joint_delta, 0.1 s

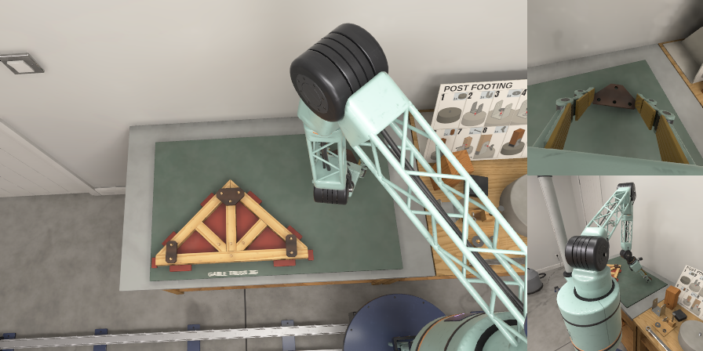R joints -36 67 125 50 -43 17, 659 240 55, 53 -26 -81, -45 -89 0, 103. Torso joints 339. Base. Camera 152 489 1408, 33 1 -94, -7 -100 -4

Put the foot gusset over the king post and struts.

R499467522496505484488
